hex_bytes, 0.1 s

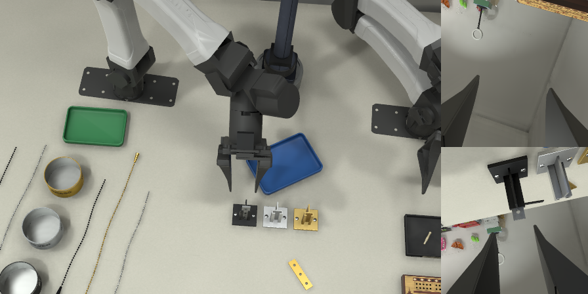R 69 1221 520, -2 61 -80, 100 -3 -5, 42. L 422 1183 492, -27 17 -95, 96 7 -26, 75. Camera 1310, 2 90 44, 100 -2 0

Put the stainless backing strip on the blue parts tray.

81F7EE8218458167D870A800800800800800800000
